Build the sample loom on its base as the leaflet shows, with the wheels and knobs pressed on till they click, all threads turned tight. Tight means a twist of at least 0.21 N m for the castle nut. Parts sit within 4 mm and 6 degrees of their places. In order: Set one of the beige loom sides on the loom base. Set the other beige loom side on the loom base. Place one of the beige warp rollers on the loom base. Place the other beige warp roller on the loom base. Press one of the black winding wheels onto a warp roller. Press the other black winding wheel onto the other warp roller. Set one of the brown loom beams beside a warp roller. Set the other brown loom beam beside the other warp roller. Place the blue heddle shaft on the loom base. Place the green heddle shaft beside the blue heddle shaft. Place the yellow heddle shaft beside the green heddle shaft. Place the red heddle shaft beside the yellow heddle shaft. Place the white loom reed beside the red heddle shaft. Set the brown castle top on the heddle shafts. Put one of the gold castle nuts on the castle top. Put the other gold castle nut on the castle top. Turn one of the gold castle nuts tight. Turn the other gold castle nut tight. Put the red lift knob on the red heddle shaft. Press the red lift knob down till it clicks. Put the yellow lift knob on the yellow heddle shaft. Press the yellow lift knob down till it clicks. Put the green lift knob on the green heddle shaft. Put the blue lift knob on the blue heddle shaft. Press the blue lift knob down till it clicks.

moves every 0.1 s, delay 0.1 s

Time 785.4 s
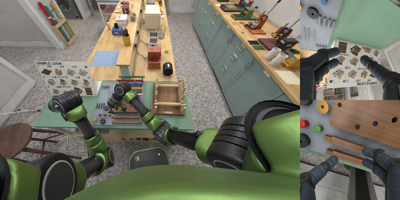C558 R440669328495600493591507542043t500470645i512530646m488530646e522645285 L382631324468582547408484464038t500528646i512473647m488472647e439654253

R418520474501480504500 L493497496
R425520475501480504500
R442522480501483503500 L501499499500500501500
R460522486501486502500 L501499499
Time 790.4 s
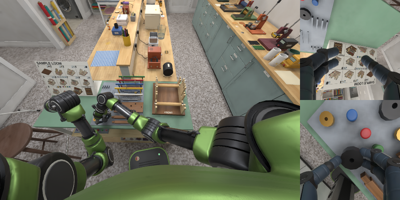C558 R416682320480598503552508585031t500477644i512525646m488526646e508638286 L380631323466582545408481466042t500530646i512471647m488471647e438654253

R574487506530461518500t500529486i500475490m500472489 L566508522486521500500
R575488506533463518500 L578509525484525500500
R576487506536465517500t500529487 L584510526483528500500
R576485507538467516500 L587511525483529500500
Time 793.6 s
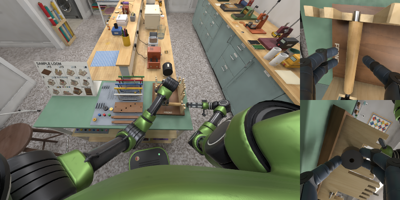C558 R579678349401509510488413453031t500477644i512525646m488525646e571652274 L529666351499598483504517598044t500531646i512470647m488470647e478638280

hold
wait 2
R497498499 L497499499
hold
hold
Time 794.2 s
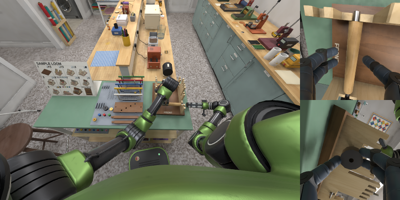C558 R579678349401509510487413453031t500476644i512524646m488525646e571652274 L529666351499598483504517598044t500531646i512470647m488470647e478638280

hold
hold
L499509498
L500518498
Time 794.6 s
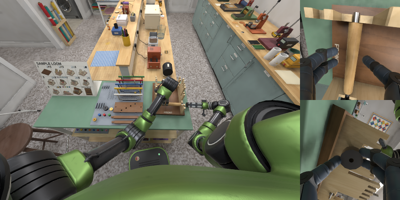C558 R579678349401509510487413453031t500476644i512524646m488525646e571652274 L529666351499598483504517598044t500531646i512470647m488470647e478638280

L499526498
L499526498
L499519498
L499511498
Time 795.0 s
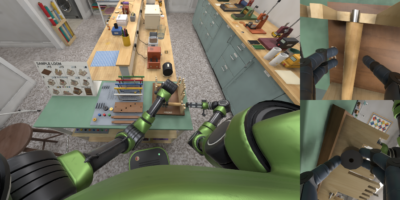C558 R579678349401509510487413453031t500476644i512524646m488525646e571652274 L529673351499598482504518598044t500531646i512470647m488470647e477639278

hold
Lt500495500i500505500m500505500
Lt500494500i500506500m500506500
Lt500494500m500506500
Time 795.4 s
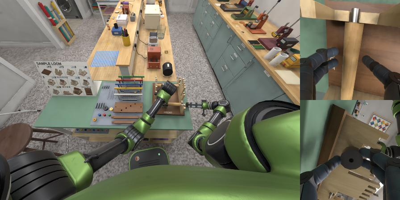C558 R579678349401509510487413453031t500476644i512524646m488525646e571652274 L529675351499598483504517598040t500529646i512472647m488472647e477640278

Lt500494500i500506500m500506500
Lt500494500i500506500m500506500
Lt500494500i500506500m500506500
Lt500499500i500506500m500506500
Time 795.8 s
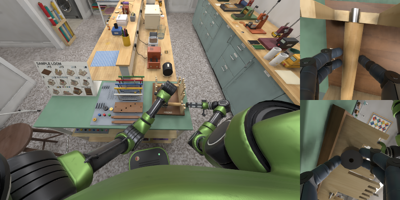C558 R579678349401509510487413453031t500476644i512524646m488525646e571652274 L529675351499598483504517598026t500523646i512479647m488480647e477640278

Lt500498499i500501499m500502499
Lt500485494i500510496m500510496
Lt500473488i500519492m500519492
Lt500465481i500526488m500526488
Lt500467482
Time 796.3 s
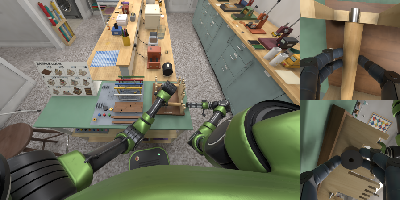C558 R579678349401509510487413453031t500476644i512524646m488525646e571652274 L529676351499598483504517598022t500521645i512481646m488482647e477640278

Lt500468483m500526488
hold
Lt500469484
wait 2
R493499500500499503500
R488499500500498506500
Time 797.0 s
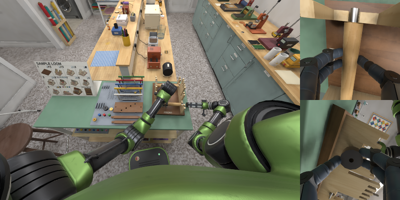C558 R579678349401509510487413453031t500476644i512524646m488525646e571652273 L529676351499598483504517598021t500520644i512481646m488482647e477640278

R485500501
R485500500500499504500
R485499500
R486499499
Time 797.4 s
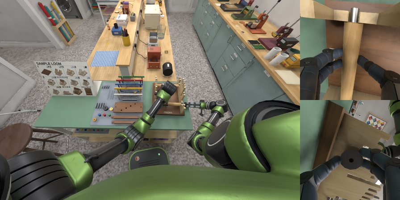C558 R575678349400504508493412453031t500476644i512524646m488525646e570653274 L529676351499598483504517598021t500520644i512481646m488481647e477640277

hold
hold
hold
hold
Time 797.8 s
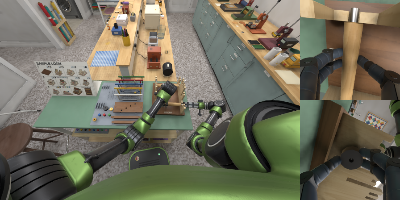C558 R572678349400503508493412453031t500476644i512524646m488525646e568653272 L529676351499598483504517598021t500520644i512481646m488482647e477640278

hold
R495499499 L501499499
R491498499 L502499499
R487498499 L504499499
R485499499t500523492i500480493m500477491 L505498499
Rt500526490i500478492m500475490 L506498498
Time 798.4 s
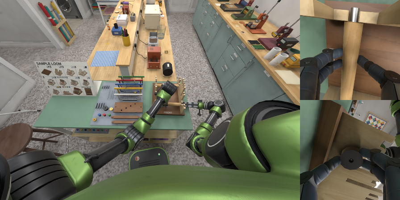C558 R571678349400504508493412452031t500476644i512524646m488525646e568653272 L529676351499598482504518598021t500519644i512481646m488481647e477640278

Rt500531485i500477492m500475491
L507498498
hold
hold
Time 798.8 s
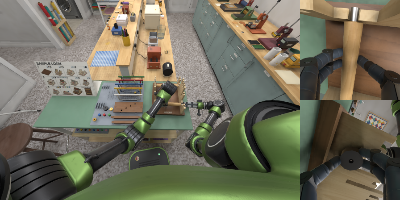C558 R570678349400504509493412452030t500476644i512523645m488524645e567653272 L528676351498598482503518598021t500519644i512481646m488481647e477640278

R495499499 L505498498
R500499498 L503498498
R504499498 L501498498
R507500498 L499498499
R507500498 L498498499
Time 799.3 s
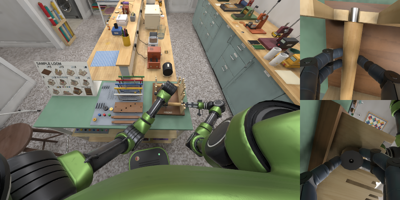C558 R571678349400503508493412453031t500477643i512524645m488525646e568653272 L529676351499598483504517598021t500519644i512481646m488481647e477640278

Rt500528488i500478492m500476492
Rt500529487i500477491m500475491
Rt500530486i500475491m500474490 L496499499
hold
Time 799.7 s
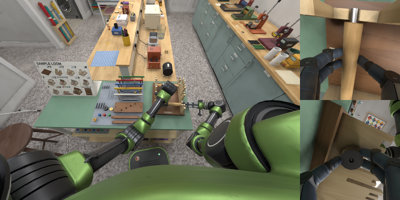C558 R572678349400503508494412453031t500477643i512524646m488525646e568653273 L529675351500598483504517598021t500519644i512481646m488481647e477640278

hold
R501498499 L497499499
R499498499t500523491i500481494m500480494 L498499499t500475489i500520492m500520492
R498499499t500508498i500493499m500493499 Lt500491497i500507498m500507498
Rt500499500i500501500m500501500 Lt500501500i500499500m500499500
R499499499t500498500i500502500m500502500 Lt500502500i500498500m500498500
Rt500497500i500503500m500503500 Lt500503500i500497500m500497500
Rt500497500i500504500m500504500 Lt500503500i500496500m500496500
Rt500493501i500506500m500505500 Lt500506500i500494500m500494500
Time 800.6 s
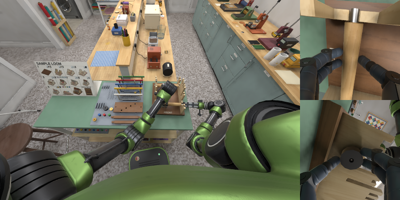C558 R572678349400503508493412453038t500473644i512527646m488528647e568653272 L529675351499598483504517598028t500523645i512478647m488478647e477640278

Lt500504501
Li500497500
hold
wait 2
R510499499500501499500t500502500i500499500m500498500 L499490501
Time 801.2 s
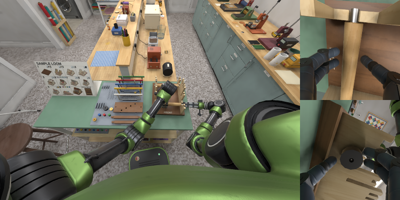C558 R572678349400503508493412453049t500467645i512533646m488533647e568653272 L529675351499598483504517598038t500528646i512473647m488473647e477640278

R520498498498503497500t500506499i500495499m500495499 L499480500
R525496497493510489500t500502500i500498500m500498500 L501472492
R524494497488517482500t500499500i500500501m500501500 L503470480501499500500
R522491496484524475500t500497501i500502501 L505475465
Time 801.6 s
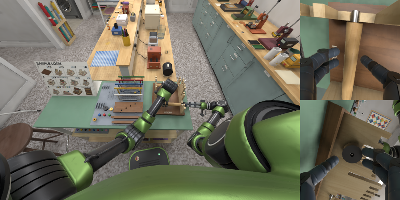C558 R577678349401509513486411456043t500470645i512530646m488530646e570653273 L529670350499599483504517598038t500528646i512473647m488473647e477639278

R521489495482529472500 L505482455
R521487495482531470500 L505489455499500500500
R521487495483533469500 L505494462
R520487495484534469500 L504496475
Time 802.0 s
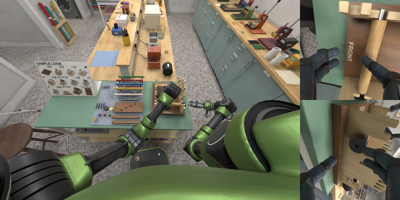C558 R583676349413537533455413478047t500468645i512531647m488532646e564655267 L531665340500599484503516599038t500528646i512473647m488473647e477642273

R520487494486535469500
R520486492487535469500
R520485490489536469500 L499499497
R520485489491536469500
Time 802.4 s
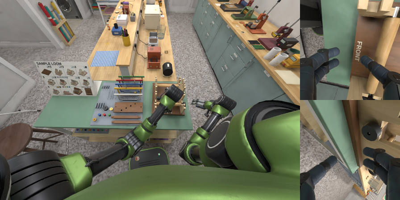C558 R591673348451570551426435518047t500467646i512532647m488532646e557656260 L532664334499598483503517598038t500528646i512473647m488473647e477643271

R520485488492537469500
R520485487494536470500
R519485486495534471500
R516487487497529475500
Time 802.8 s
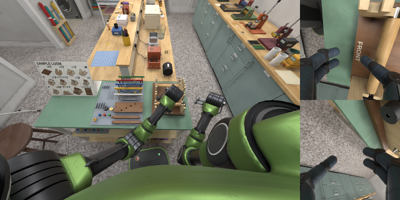C558 R599670345497584555423463552047t500467646i512532647m488532646e553656255 L532664334499598482503518598038t500528646i512473647m488473647e477643271

R512489490498523480500
R507492493499515487500
hold
R501498497500504497500
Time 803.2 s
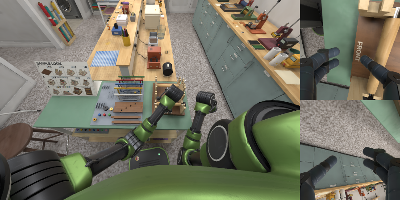C558 R604666342526582550432479570047t500467646i512532647m488532646e552656253 L532664334499598482503518598038t500528646i512473647m488473647e477643271

R500499498
hold
hold
B500500501
B498496511
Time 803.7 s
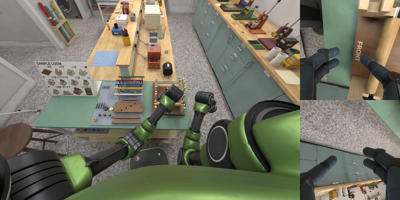C558 R604666341529582550433480572047t500467646i512532647m488532646e552656253 L532664334499598482503518598038t500528646i512473647m488473647e477643271

B494489529
B491482545
B490479552
B491480547
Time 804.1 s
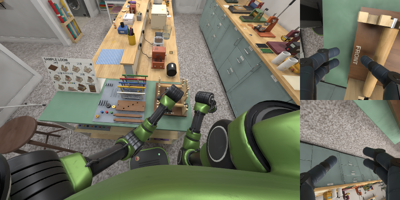C558 R604666341529582549433480572047t500467646i512532647m488532646e553656253 L533664334500598482503518598038t500528646i512473647m488473647e478643270

B494486533
hold
L496499500500500500500
hold
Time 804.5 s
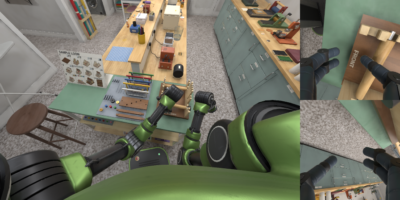C558 R603667342528582549433480572047t500467646i512532647m488532646e550656254 L531664334499598483503517598038t500528646i512473647m488473647e475643271

hold
hold
hold
L501500499
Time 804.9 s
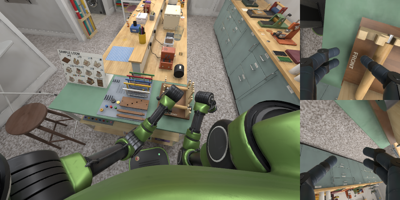C558 R604666341529582550433480571047t500467646i512532647m488532646e553656253 L532664334499598482503518598038t500528646i512473647m488473647e478643270

L499500500
hold
hold
hold
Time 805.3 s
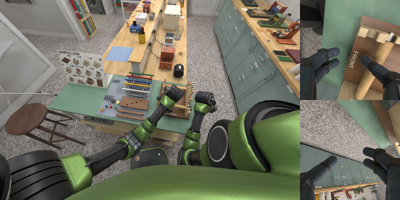C558 R604666341529582549433480572047t500467646i512532647m488532646e552656253 L532664334499598483503518598038t500528646i512473647m488473647e477643271

hold
L490489498502494500500
L478478498504488501500
L459467499507480501500
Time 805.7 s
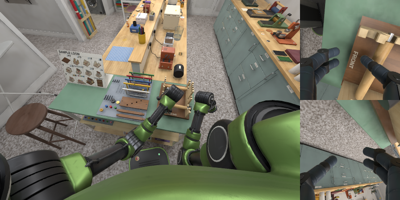C558 R604666341529582550433480571047t500467646i512532647m488532646e552656253 L532664334499598483502517598038t500528646i512473647m488473647e477643271

L443463501510474502500
L430465504512470502500
L421469507513468502500
L417474509514468501500
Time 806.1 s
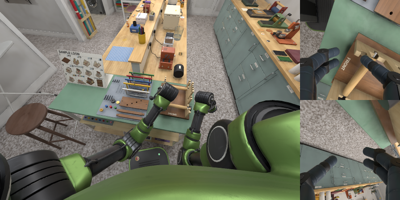C558 R604666341529582550433480571047t500467646i512532647m488532646e552656253 L518654335501600492479508597038t500528646i512473647m488473647e473645269

L414477510515468500500
L412479510515468499500
L411480509516468499500
L411480507516468498500
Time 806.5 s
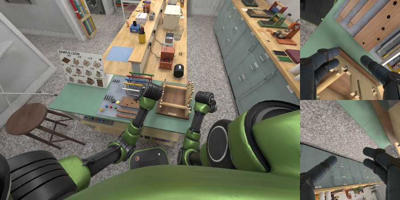C558 R604666341529582550433480571047t500467646i512532647m488532646e552656253 L493646339502600508448495585038t500528646i512473647m488473647e464649266

L412481506517469498500
L411481504517469497500
L411482503518470496500
L411481502519470496500
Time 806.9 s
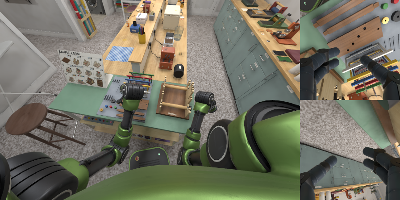C558 R604666342529582550433480571047t500467646i512532647m488532646e552656253 L466640342500597525423484562038t500528646i512473647m488473647e456652263

L412482500519470496500
L414482499520471496500
L419483498519473496500
L430485498517477496500
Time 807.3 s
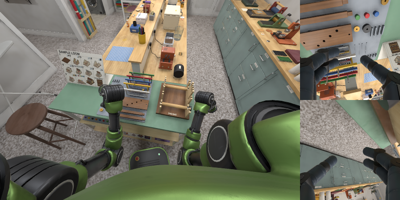C558 R604666342529582550433480571047t500467646i512532647m488532646e552656253 L440635343495590542407480532038t500528646i512473647m488473647e449653259

R498499498500499500500 L444488498514481497500
R487496494500495502500 L463492499510488498500
R473493489500488504500 L480495499
R454489485500481507500
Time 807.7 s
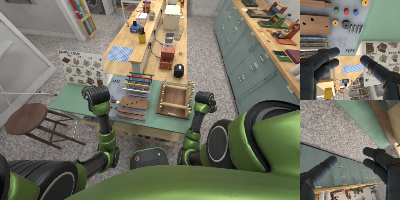C558 R603666341528582550432480571047t500467646i512532647m488532646e552656253 L421631343488583554402481508038t500528646i512473647m488473647e445654256

R439487485501475509500
R428486496504474510500
R423486511507476511500
R422486525511482513500
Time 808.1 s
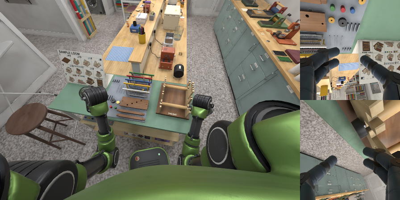C558 R587663338510583555420474554047t500467646i512532647m488532646e550655244 L419630343487582556402481505038t500528646i512473647m488473647e444654256

R422485533515489515500
R420484533518498520500
R418484529519505524500
R416483522518511529500
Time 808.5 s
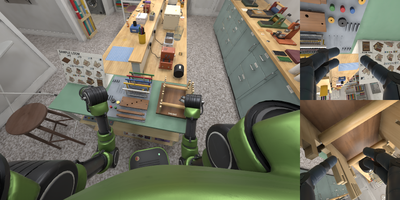C558 R563658347491575565418457538047t500467646i512532647m488532646e553655244 L419630343487582556402481505038t500528646i512473647m488473647e444654256

R414483517516514533500
R413483513512517536500
R412486512508519537500
R411492511503520537500
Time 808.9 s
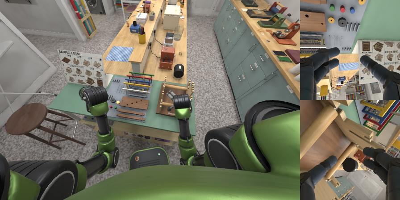C558 R537653354480557580441428537047t500467646i512532647m488532646e556655246 L419630343487582556402481505038t500528646i512473647m488473647e444654256

R411499512497521536500
R411507511492522533500
R411514511486523530500
R412520511482524527500
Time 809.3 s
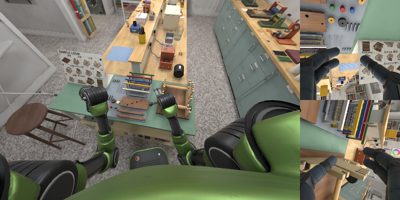C558 R511651358479549585480413545047t500467646i512532647m488532646e554656255 L419630343487582556402481505038t500528646i512473647m488473647e444654256

R412523511478524524500
R412524510475524521500
R412523508472523518500
R412522507470523516500
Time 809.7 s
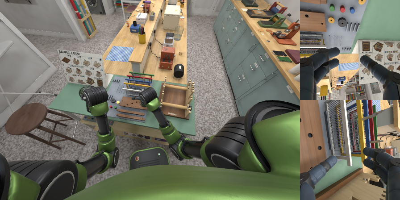C558 R488657361485558580512421560047t500467646i512532647m488532646e542654270 L419630343487582556402481505038t500528646i512473647m488473647e444654256

R412522506470523515500
R412521506470524514500
R412521506470525514500
R413521506470526514500
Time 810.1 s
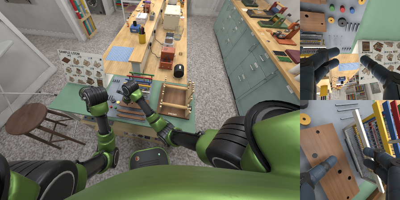C558 R461665363491577563540445573047t500467646i512532647m488532646e525647285 L419630343487582556402481505038t500528646i512473647m488473647e445654255

R415521505471527514500
R421522505471528514500
R431522504473527513500
R451521503478523511500
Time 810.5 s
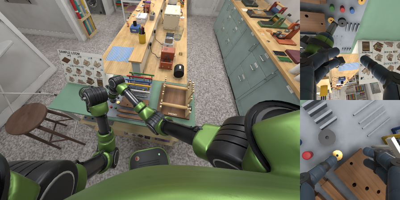C558 R432674365493593535569479570047t500467646i512532647m488532646e509633298 L419630343487582556402481505038t500528646i512473647m488473647e445654255

R470520502484517508500
R486514501
R495508500495505503500
hold
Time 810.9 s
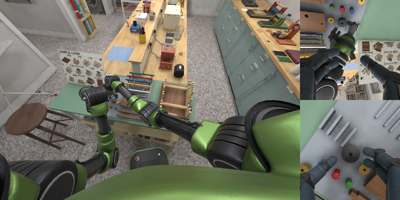C558 R419680365491598519582497557047t500467646i512532647m488532646e502622305 L419630343487582556402481505038t500528646i512473647m488473647e445654255

hold
hold
R501499500
hold
hold
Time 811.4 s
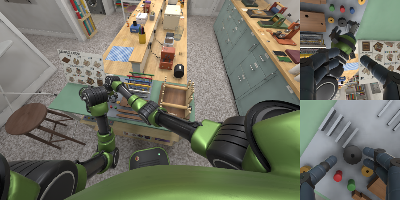C558 R418681365489598516584500555047t500467646i512532647m488532646e501622306 L419630343487582556402481505038t500528646i512473647m488473647e445654255

hold
R502499499 L502499499
R503499499 L503499499
hold
L503499499
hold
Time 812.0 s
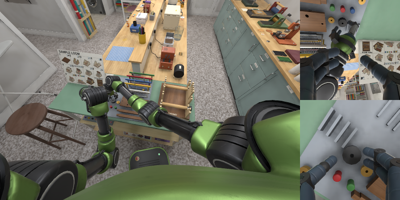C558 R419681365489598516584500555047t500467646i512532647m488532646e502622306 L419630343487582556402481505038t500528646i512473647m488473647e445654255

hold
hold
R502506499
R502512499500501499500
R502517499
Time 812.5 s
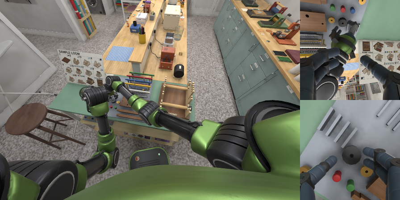C558 R419682365489598516584500555047t500467646i512532647m488532646e502622306 L420630343487582556402481505038t500528646i512473647m488473647e445654255

R502518500
R502513499
hold
hold
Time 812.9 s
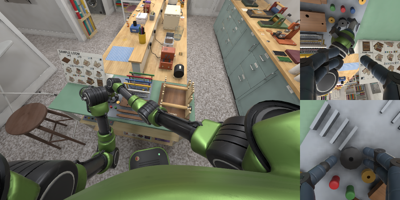C558 R419687365491598516584499554047t500467646i512532647m488532646e501621306 L420630343487582556402481505038t500528646i512473647m488473647e445654255

Rt500504500i500495500m500496500
Rt500505500m500495500
Rt500505500i500495500
Rt500505500i500495500m500495500
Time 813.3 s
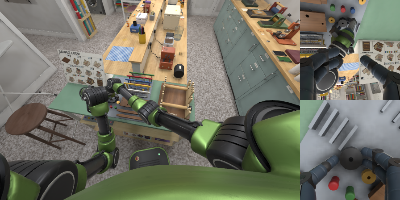C558 R419688365490598516584499554040t500471646i512528647m488528646e501621306 L420630343487582556402481505038t500528646i512473647m488473647e445654255

Rt500505500i500495500m500495500
Rt500502500i500495500
Rt500506498i500495498m500496499
Rt500519493i500486495m500486496
Rt500531486i500477491m500477492
